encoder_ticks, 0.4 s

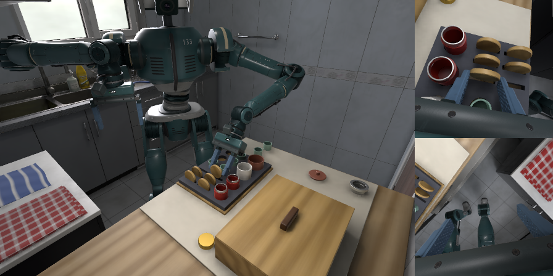R joints 104 55 -95 124 -80 91 -111, 367 -200 245, 0 0 -100, -1 -100 0, 110. L joints 64 52 -94 115 -129 37 20, 441 94 61, 37 -52 -77, -82 -58 0, 48. Torso joints 422. Base. Camera 1050 -77 534, -86 19 -48, 23 97 -3
3235,2673,967,3455,1143,3086,784,110,2775,2639,981,3357,582,2469,2278,48,422,0,0,2048

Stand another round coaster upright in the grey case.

3235,2673,967,3455,1143,3086,784,110,2777,2636,977,3353,589,2472,2268,42,422,0,0,2048
